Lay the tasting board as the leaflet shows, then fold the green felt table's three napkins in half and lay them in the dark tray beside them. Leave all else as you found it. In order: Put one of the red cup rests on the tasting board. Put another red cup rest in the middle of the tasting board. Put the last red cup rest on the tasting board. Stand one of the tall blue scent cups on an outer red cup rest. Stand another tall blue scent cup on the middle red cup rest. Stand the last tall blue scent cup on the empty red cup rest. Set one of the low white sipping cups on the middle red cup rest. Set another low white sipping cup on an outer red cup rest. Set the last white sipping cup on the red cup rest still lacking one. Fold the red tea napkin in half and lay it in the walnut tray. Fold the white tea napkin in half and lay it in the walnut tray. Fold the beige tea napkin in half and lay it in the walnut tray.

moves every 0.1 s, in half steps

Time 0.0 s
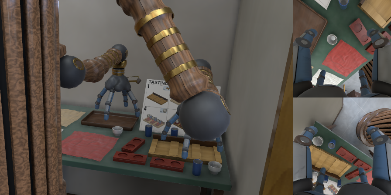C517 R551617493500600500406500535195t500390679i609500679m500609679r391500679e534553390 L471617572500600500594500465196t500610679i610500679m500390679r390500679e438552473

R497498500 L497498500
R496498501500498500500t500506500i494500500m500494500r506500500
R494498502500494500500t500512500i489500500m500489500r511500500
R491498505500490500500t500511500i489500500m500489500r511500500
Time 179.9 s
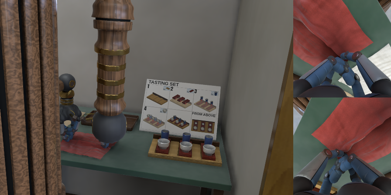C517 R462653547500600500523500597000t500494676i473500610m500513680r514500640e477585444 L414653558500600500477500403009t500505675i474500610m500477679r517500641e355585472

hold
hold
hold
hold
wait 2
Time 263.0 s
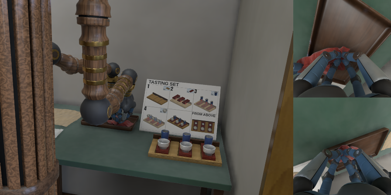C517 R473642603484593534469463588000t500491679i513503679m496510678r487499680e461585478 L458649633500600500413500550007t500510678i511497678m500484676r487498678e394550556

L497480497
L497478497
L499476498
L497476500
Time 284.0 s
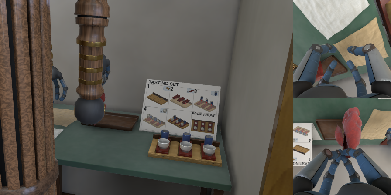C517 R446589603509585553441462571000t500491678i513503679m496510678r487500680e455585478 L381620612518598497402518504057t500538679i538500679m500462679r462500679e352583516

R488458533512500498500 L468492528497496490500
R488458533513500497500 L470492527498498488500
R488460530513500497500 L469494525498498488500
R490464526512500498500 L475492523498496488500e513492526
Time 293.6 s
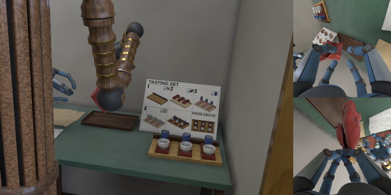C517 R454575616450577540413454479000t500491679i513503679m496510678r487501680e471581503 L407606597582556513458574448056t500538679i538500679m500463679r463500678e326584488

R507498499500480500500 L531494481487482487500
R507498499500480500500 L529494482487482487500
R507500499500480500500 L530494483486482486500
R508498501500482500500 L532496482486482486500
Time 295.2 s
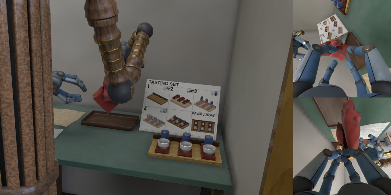C517 R457575616440577522425455452000t500491679i513503679m496510678r487501680e479576514 L423603590586542528493564423056t500538679i538500679m500463679r463500678e319582475

hold
R499498498
hold
hold
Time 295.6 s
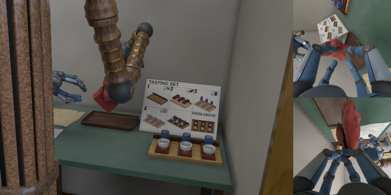C517 R457575616440577522425455452000t500491679i513503679m496510678r487501680e479576514 L423603590586542528493564424056t500538679i538500679m500463679r463500678e319582475

hold
hold
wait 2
L502498499t500497499i498500500m500502500r501500500
L507498502500502500500i497500499m500503499r503500499
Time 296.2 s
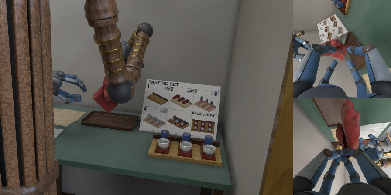C517 R457575616440577522425455452000t500491679i513503679m496510678r487501680e479576514 L423603590586542528493564424055t500537679i538500679m500463679r463500678e319582475

L514496504500506500500t500491497i489500496m500512496r511500496
L518494506500508500500t500499500i499500500m500501500r501500500
L520494509500508500500t500495498i492500497m500508497r508500497
L523494510500508500500t500503501i504500502m500495502r496500502
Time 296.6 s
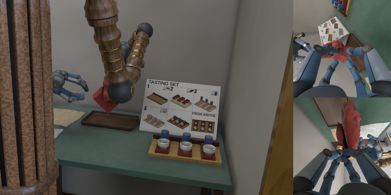C517 R457575616440577522425455452000t500491679i513503679m496510678r487501680e479576514 L427603591588542523489564424044t500532677i532500677m500469677r468500677e323583480

L524492511500510500500t500503501i503500502m500496502r497500502
L524494511500510500500
L527494512500510500500
L527494512500510500500
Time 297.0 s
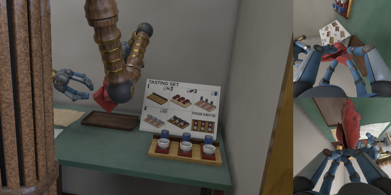C517 R457575616440577522425455452000t500491679i513503679m496510678r487501680e479576514 L432602594589542517484564425050t500535678i534500679m500466679r466500679e329584487

L526496510500508500500
L526502510500506500500
L525504508
L525506508
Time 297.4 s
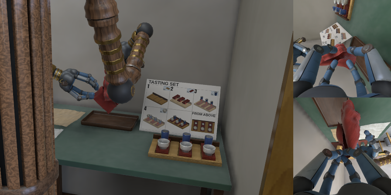C517 R458575616440577522425455452000t500491679i513503679m496510678r487501680e479576514 L438602597590542512480564426050t500535678i534500679m500466679r466500679e334585493

L526508507
L525510506
L519510505
L517506505
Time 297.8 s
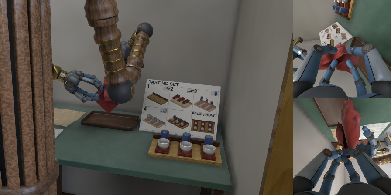C517 R458575616440577522425455452000t500491679i513503679m496510678r487501680e479576514 L444604599590542512480564426050t500535678i534500679m500466679r466500679e337585496

L512504503
L508502501
hold
L499500498
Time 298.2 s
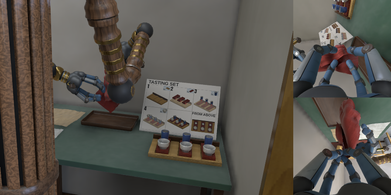C517 R458575616440577522425455452000t500491679i513503679m496510678r487501680e479576514 L446605599590542513480564426050t500535678i534500679m500466679r466500679e338585497

hold
hold
hold
hold
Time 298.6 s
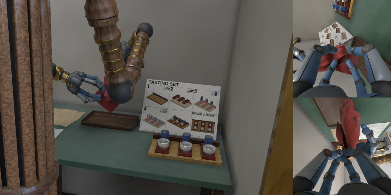C517 R458575616440577522425455452000t500491679i513503679m496510678r487501680e479576514 L446605599590542513480564426050t500535678i534500679m500466679r466500679e338585497

hold
hold
hold
L497502500t500499500i499500500m500502500r501500500
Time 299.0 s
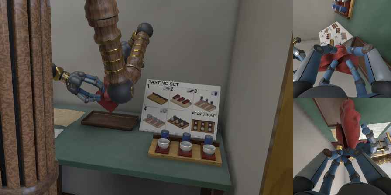C517 R458575616440577522425455452000t500491679i513503679m496510678r487501680e479576514 L446605599590542513480564426050t500535678i534500679m500466679r466500679e338585497

L496504501t500496500i496500500m500504500r504500500
L497506503t500498500i496500499m500504499r504500499
L498508504t500490496i484500493m500516493r516500493
L502510506503500500500t500499500i498500499m500503499r502500499
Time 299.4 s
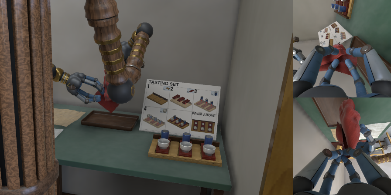C517 R458575616440577522425455452000t500491679i513503679m496510678r487501680e479576514 L446607601590542513480564426033t500528677i525500675m500475676r475500675e338585497

L507510505t500493497i490500496m500511496r510500496
L510510502t500503503i507500504m500493504r493500504
L511508501t500499500i499500500m500501500r501500500
L516506500t500504502i507500503m500492503r493500503
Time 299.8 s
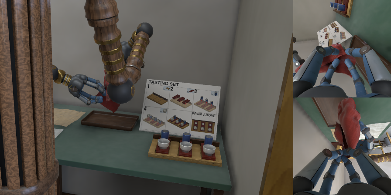C517 R458575616440577522425455452000t500491679i513503679m496510678r487501680e479576514 L448610602590542513480565426034t500528678i526500677m500475677r474500677e339585499

L516506500
L514506499
L514506499r498500501
L515502496
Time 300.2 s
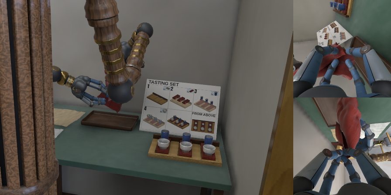C517 R458575616440577522425455452000t500491679i513503679m496510678r487501680e479576514 L452611602590542513480565426041t500530678i530500678m500470679r470500678e341585500

L515500493
L512500493
L511500494
L508498494
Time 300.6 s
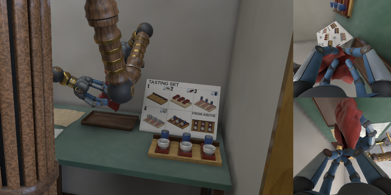C517 R458575616440577522425455452000t500491679i513503679m496510678r487501680e479576514 L455612601590542513480565426041t500531679i530500678m500470679r470500679e341585500

L503498495
hold
L500498497
hold
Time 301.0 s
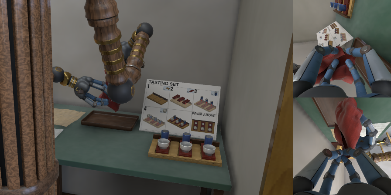C517 R458575616440577522425455452000t500491679i513503679m496510678r487501680e479576514 L456611600590542513480565426041t500531679i530500678m500470679r470500679e342585500

hold
hold
hold
hold
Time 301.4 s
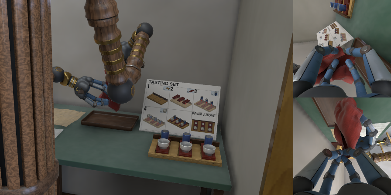C517 R458575616440577522425455452000t500491679i513503679m496510678r487501680e479576514 L456611600590542513480565426041t500531679i530500678m500470679r470500679e342585500

hold
hold
hold
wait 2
Li507500499
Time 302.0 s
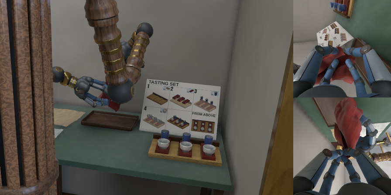C517 R458575616440577522425455452000t500491679i513503679m496510678r487501680e479576514 L456611600590542513480565426041t500531679i530500678m500470679r470500679e342585500

Li508500500
Li509500500
Li511500501
Li511500501
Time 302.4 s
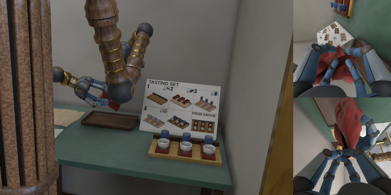C517 R458575616440577522425455452000t500491679i513503679m496510678r487501680e479576514 L456611600590542513480565426042t500531679i540500678m500470679r470500679e342585500

Li512500501
Li512500501
Li512500501
Li512500500
